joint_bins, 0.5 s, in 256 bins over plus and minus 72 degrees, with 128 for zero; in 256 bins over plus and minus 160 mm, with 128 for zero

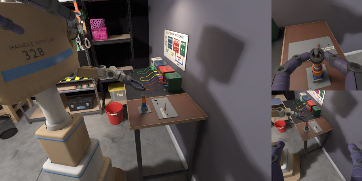R joints 85 69 -30 112 -84 41 165, 348 -257 1470, 26 80 -54, 97 -24 11, 126, tips 0 -74 146, 0 74 147. L joints -20 0 12 110 -7 -32 95, 413 354 1023, 84 10 -53, 12 -99 1, 24, tips 0 21 145, 0 -20 146. Torso joints 746. Base. Camera 565 -479 1468, -21 85 -48, 98 20 -7

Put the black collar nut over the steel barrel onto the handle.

128 128 128 128 128 128 128 255 128 128 128 128 128 128 129 128 128 127 128 129 128 19 128 128 128 128 128 128 128 128 128 128
